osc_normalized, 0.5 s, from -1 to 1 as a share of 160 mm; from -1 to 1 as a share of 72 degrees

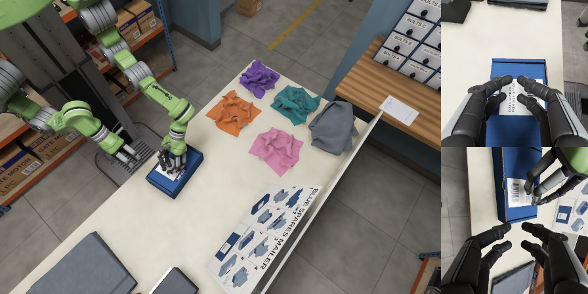R 477 -96 963, 55 7 -83, 83 10 55, 16, tips 19 -12 146, 18 20 147, -18 19 147, -18 -13 147. L 577 -17 910, 9 -57 -82, -99 -12 -3, 6, tips 19 11 146, 18 -11 147, -18 -22 151, -18 12 147. Base. Camera 979 -160 1806, -30 34 -89, 78 63 -2

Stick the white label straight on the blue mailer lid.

[-0.003, -0.002, 0.003, 0.000, 0.000, 0.000, 0.74, 0.000, 0.000, 0.000, 0.000, 0.000, 0.000, 0.000, 0.000, 0.000, 0.000, 0.000, 0.000, -0.165, -0.015, -0.144, 0.007, -0.026, 0.000, 0.90, 0.000, 0.000, 0.000, 0.000, 0.000, 0.000, 0.000, 0.020, -0.009, 0.000, 0.000, 0.000, 0.000, 0.000, 0.000]
